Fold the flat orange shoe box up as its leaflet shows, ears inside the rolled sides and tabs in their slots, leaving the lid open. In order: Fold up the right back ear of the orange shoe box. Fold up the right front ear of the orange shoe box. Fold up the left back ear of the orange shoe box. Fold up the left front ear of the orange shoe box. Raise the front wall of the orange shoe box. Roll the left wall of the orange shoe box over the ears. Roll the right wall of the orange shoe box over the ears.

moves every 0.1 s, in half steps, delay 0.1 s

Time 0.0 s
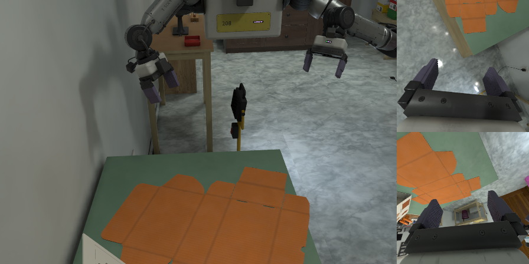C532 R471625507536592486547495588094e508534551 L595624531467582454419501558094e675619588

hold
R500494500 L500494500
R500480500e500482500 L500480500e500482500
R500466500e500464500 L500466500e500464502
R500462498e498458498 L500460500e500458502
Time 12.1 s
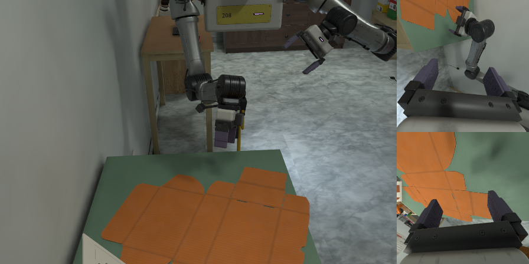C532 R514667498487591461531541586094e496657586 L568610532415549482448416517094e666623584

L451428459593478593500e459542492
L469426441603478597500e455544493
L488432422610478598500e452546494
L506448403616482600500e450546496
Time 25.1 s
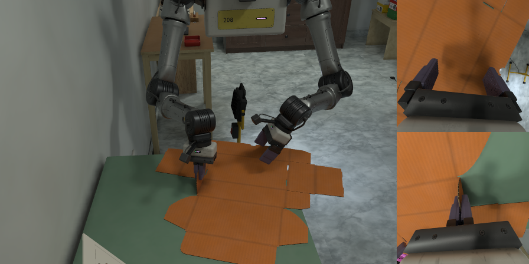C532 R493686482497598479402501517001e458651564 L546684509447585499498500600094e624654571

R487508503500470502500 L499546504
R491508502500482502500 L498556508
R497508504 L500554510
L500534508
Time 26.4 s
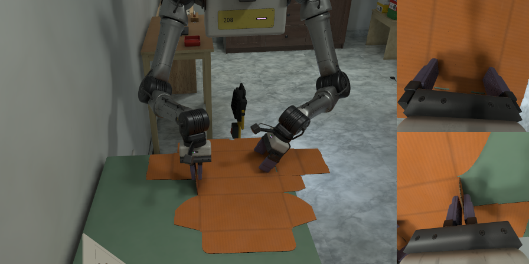C532 R492686482503598478400503500018e454651565 L546693509446584499498500600094e622656573

R534478505494500470500
R542480503498500469528
R553488503500500480500
R556498504
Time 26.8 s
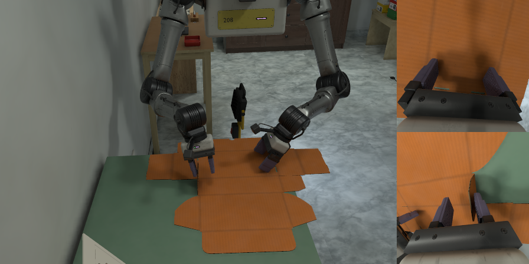C532 R500682482521595476402522500054e457653567 L546693509446584499498500600094e622656573

R559518502500500510500
R554538503499500522500
R544550503500500529500
R530552504500500529500
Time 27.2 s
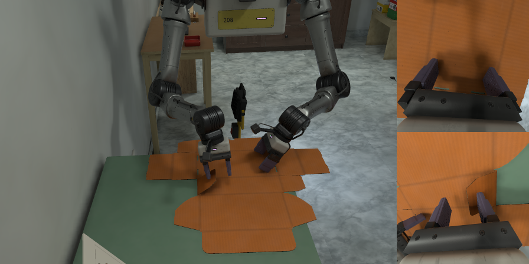C532 R511688482509597476400510500055e466653564 L546693509446584499498500600094e622656573

R516540501500500520500
R507520508
R497486536496500497500
R488458569493504486460
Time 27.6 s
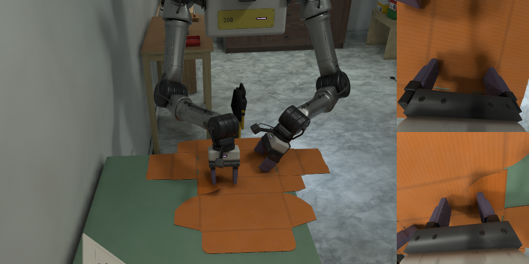C532 R513691484501597475400501500055e468654564 L546693509446584499498500600094e622656574

R468454587494524478460
R451464586497546473460
R446478583498556469500
R442484580498560469460
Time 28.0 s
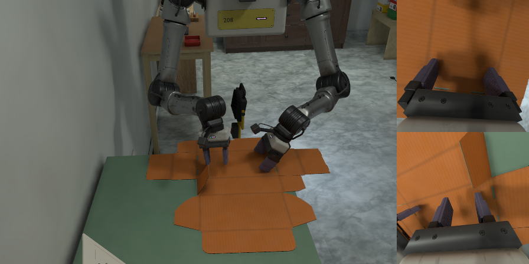C532 R506683501511595470405519525038e460661583 L546693509446584499498500600094e622656573

R439488575500560469462
R438492571500560469500
R437494569500558469500
R434496570500560469500
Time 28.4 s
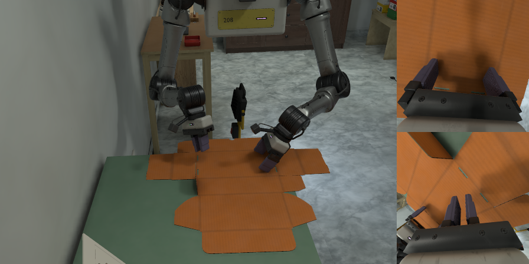C532 R493681515517591463430538560005e458664606 L546693509446584499498500600094e622656573

R424502570500560469500
R414510570498558469500e502492617
R408514569498558471500e507486612
R411518563500558471500e523484603
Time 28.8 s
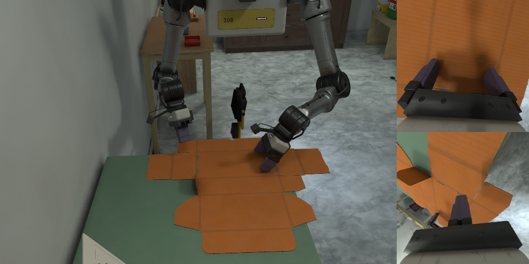C532 R477682529520587454470550581000e460663629 L546693509446584499498500600094e622656573

R432538553500560469500e550488584
R455554540500556471500
R479544522499536484500
R492518509499514494500
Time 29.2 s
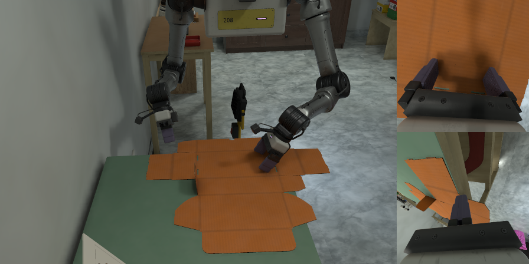C532 R466690538518583447511552585000e470662643 L546693509446584499498500600094e622656573

hold
hold
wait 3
R502500500
hold
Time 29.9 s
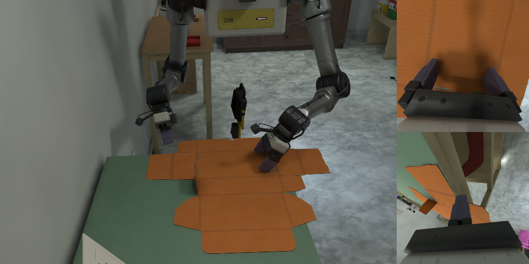C532 R466691538518583447511552585000e470662643 L546693509446584499498500600094e622656573

hold
hold
R505530503
R511556504
R522546504
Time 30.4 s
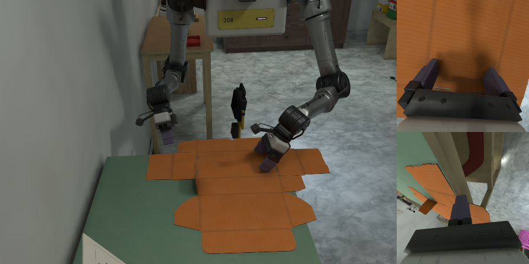C532 R467694537518583447511552585000e472662643 L546693509446584499498500600094e622656573

R523516505
R516490503500500498500
R514478503501500494500
R520468502500500490500
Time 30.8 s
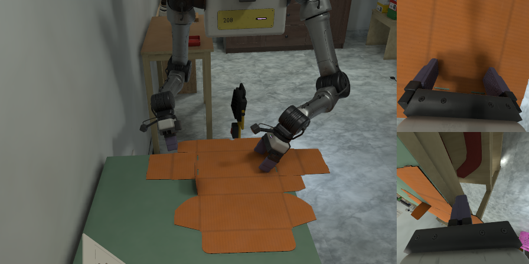C532 R469697538518583447512552585000e474662643 L546693509447585499499500600094e623656573

R526466501501500486500
R536462501499500485500
R547462500500498490500
R561462500500498500500
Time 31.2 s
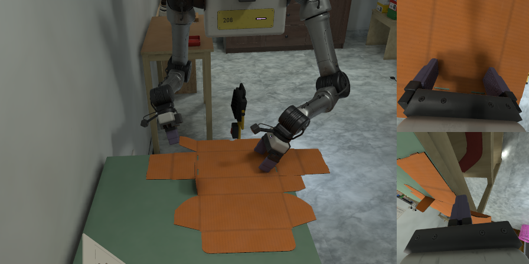C532 R474689538524581447516551585000e476662643 L546693509447585499499500600094e623656573

R570466498500500512500
R582480499499502522500
R588494498500500531500e576498497
R583512503499500533500e573492505
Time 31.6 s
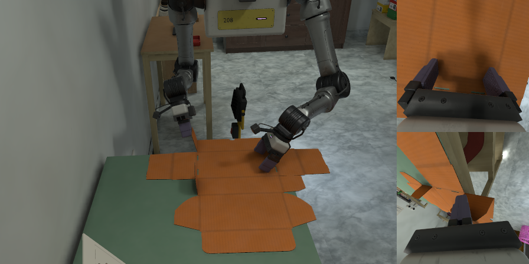C532 R488683538516583447510552585000e489662642 L546693509447585499499500600094e622656573

R573530503500500529500e566488508
R556544504500500518500e549490508
R538546504500500510500e527492508
R517536506
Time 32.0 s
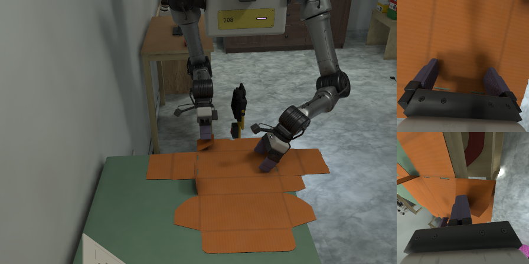C532 R502690537501585447501553585000e499660643 L546693509446584499499500600094e622656573

R506514501502500498540
R504478489513498488540
R510448473523498476540e496526423 L501518506500500498460
R518452453529496467540e496530393 L501498506500500498460
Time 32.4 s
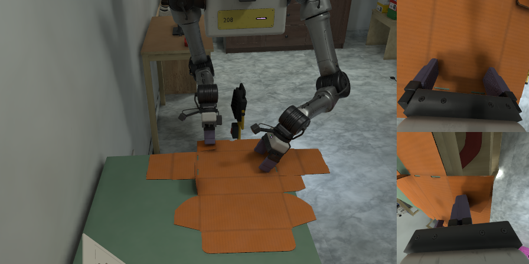C532 R504690536505587452502548588000e499663637 L546693509446584499499500600094e622656573

R522474443530494465540e498524383 L504476503498500498460
R531488439528492463540e486518383 L515454479489496492460
R530492435528492465540e480510388 L533448452481492484460
R518496434529490467540e486504389 L545462440475490481460
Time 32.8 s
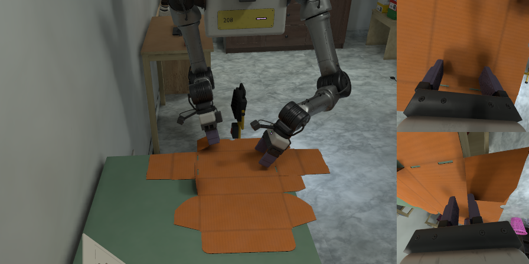C532 R509685525529591470508528596031e497667613 L548687507451587495497505600066e624654570

R509502437531488470540e490496392 L555480444475490481460
R498512442530486472540e465494395 L567498451477490483460
R491518447530486476540e455488403 L571506452479492485460
R487528465519490486532e468492440 L571510452479492485466
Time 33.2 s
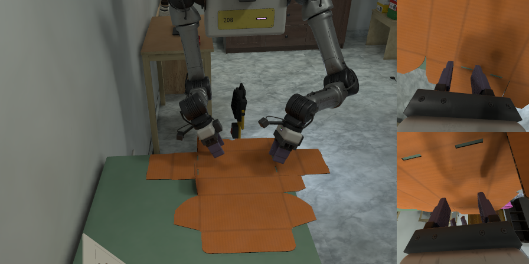C532 R511686512549587493503506600067e491665592 L560684496463590477492522597030e630651569

R495538487 L571508452477492483500
R501546506 L577508455477492483500
R501544515 L574512456479492483500
R498528510 L566526457482494486500e520490502
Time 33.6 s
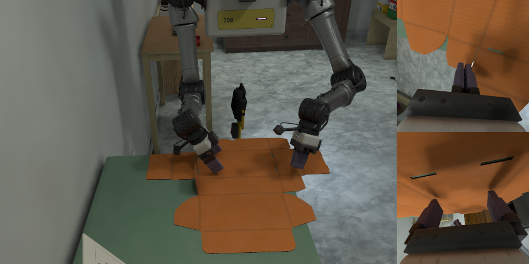C532 R510693509553585500500500600094e489665590 L575685486475588461490538592000e636649569

L555538460486496489500e513494499
L535530479
L511514496
hold
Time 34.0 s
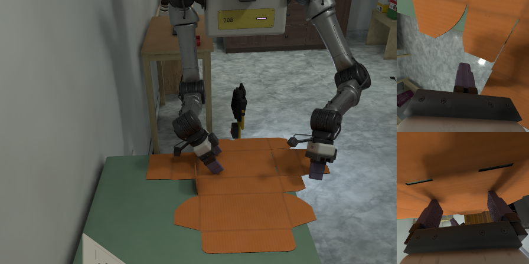C532 R510693509554584500500500600094e489665591 L584691479481586453491546588000e638648569

hold
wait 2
L497500505
hold
L499502506
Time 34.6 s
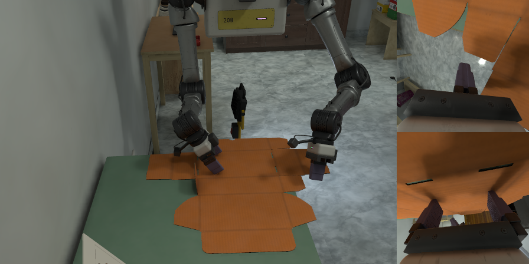C532 R510693509554584500500500600094e489665591 L584691479481586453491546588000e638648569

hold
hold
L494530501
L487554501
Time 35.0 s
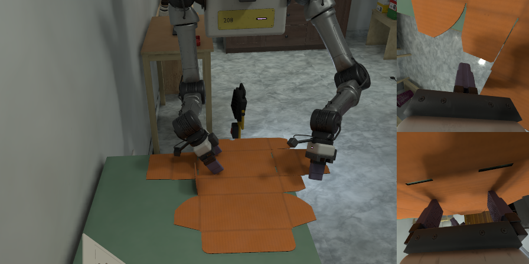C532 R510693509554584500500500600094e489665591 L584691479481586453491546588000e637649570

L478548506
L476516505
L483492503500500502500
L489478502499500504500
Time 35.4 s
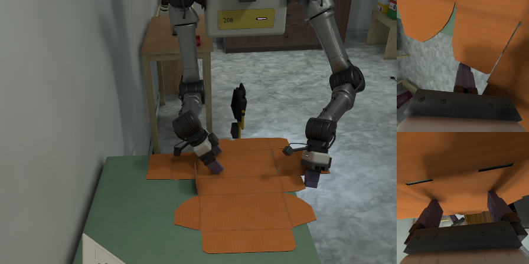C532 R510693509554584500500500600094e489665591 L580698479481586453491546588000e633651570

L485468503500500508500
L479464502500500512500e507494495
L467462503501500515500
L454460503500500510500
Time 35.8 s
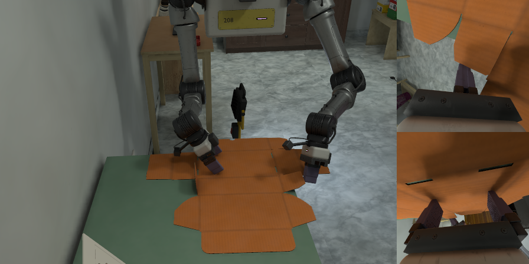C532 R510693509553585500501500600094e489665591 L579692479477585453487546588000e634650569

L440460504500500500500
L430466502500500488500
L418480503501502476500
L410498502500500469500e422496453
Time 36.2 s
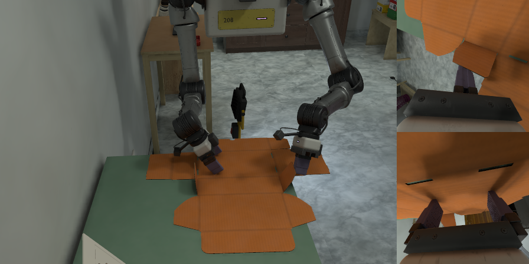C532 R510693509553585500501500600094e489665591 L567684479479586453489546588000e625650564

L414512501501500467500
L426530501500500471500
L444544505500500480500
L462546506500500490500
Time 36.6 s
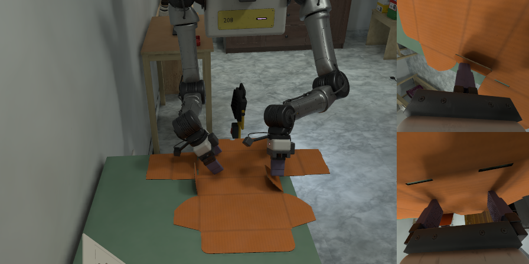C532 R510693509554584500501500600094e489665591 L551687479497588453499547588000e609650558

L483536505501500496500
L496516509500500500500
L509478535497500504500e533508519
L523448568494500509500e562516537
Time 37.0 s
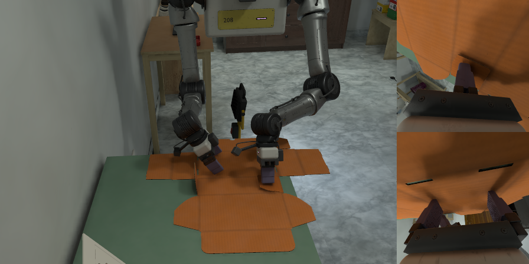C532 R510693509554584500501500600094e489665591 L547692480500588452500548588000e608651559

L544446591494500511500e584522558
L561466601496500511500e591522574
L568484604498500510500e593516581
L568490604498500510500e593508585
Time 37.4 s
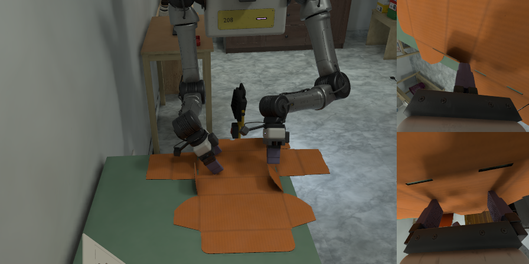C532 R510693509554584500501500600094e489665591 L557683498493586449497551586000e626655573

L566500604498500510500e591502591
L566510606498500510500e590494596
L568516606498498510500e589484600
L568518604500498510500e584474605
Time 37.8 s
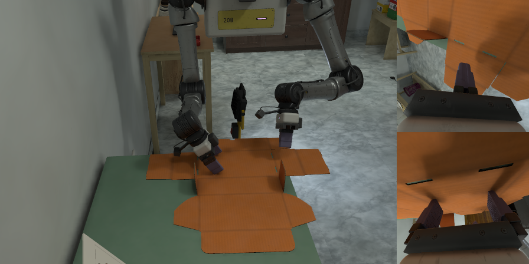C532 R510693509554584500501500600094e489665591 L570683518487584447493552585000e645654592

L566532597500500510500e565476618
L558544586500500508500e553474609
L536536554499500504500e533482566
L514514521e514490523
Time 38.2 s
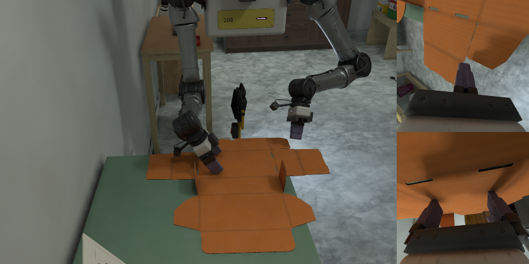C532 R510693509554584500501500600094e489665591 L583690537482583447489551585000e656649612

Le502500502
hold
hold
hold
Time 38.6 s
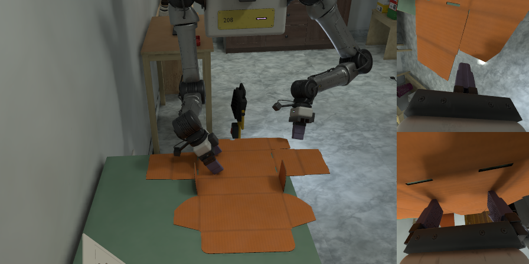C532 R510693509554584500501500600094e489665591 L584691537482583447489552585000e657649612

L502500502
hold
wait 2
L496532501
L489556502
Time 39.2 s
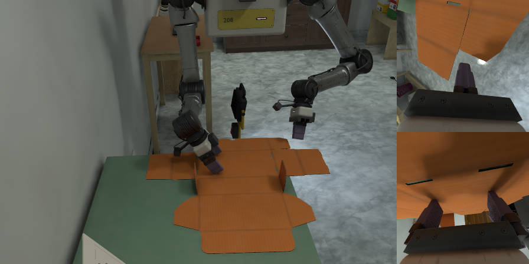C532 R510693509554584500501500600094e489665591 L584691537482583447489552585000e656649612

L481548504
L477516503
L484490501500502502500
L489478502501502504500
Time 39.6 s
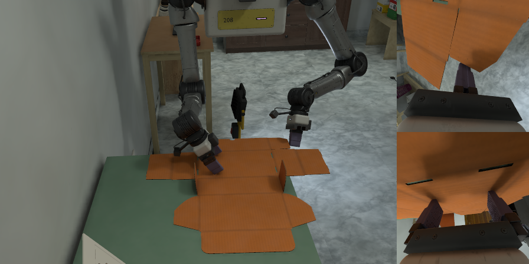C532 R510693509554584500501500600094e489665591 L581698537483583447489552585000e652652613

L485468503500500510500e497500505
L479464502499500514500e487508516
L467460501499500514500
L457460501500500510500
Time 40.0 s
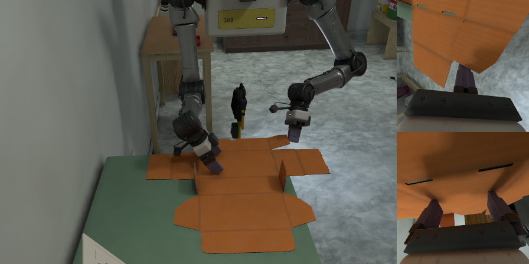C532 R510693509553585500501500600094e489665591 L579691537477581447486551585000e651653615

L442460502500500500500
L432466502500500488500
L418480501501500476500e405546458
L413496498500500469500e390544450
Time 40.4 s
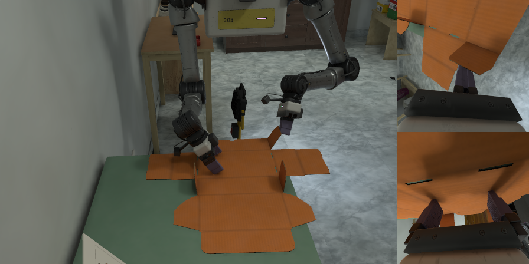C532 R510693509553585500501500600094e489665591 L567684537479582447488552585000e638660610

L416514501501498467500e392536459
L424530503500498469500e402526469
L442542504500500480500
L462546504500502490500
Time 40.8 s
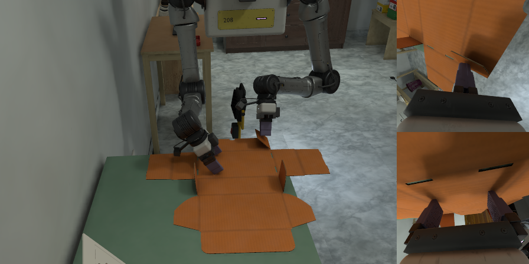C532 R510693509554584500501500600094e489665591 L550687537498585447499553585000e618665604

L485536505
R500522508501500504500 L493516505502500502540
R501524506501500516500 L492478511505500517540
R503526507500500531500 L480450518510500533540e509500508
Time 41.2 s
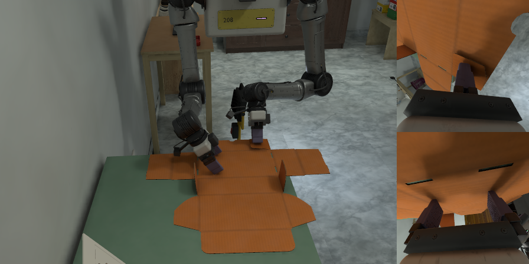C532 R510693509552585500501500600094e489665591 L547693537499585447500553585000e616666605

R503528507500500539500 L467458532512502541540
R503528507500500541500 L453486539511504545540
R501528506500500539500 L446506546512504550536
R501528506500500537500 L448508544511502547500
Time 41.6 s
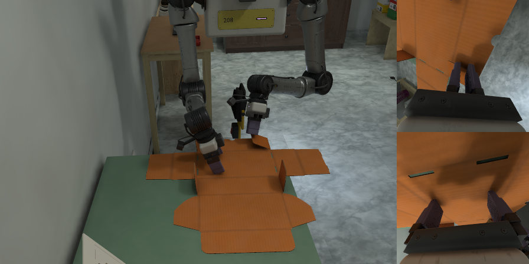C532 R510694509527596500501500600094e490665589 L539686544472585454487544589023e618666611

R501526506499500522500 L468506528506502530500e498500538
R501524506500500508500 L487502514
hold
hold
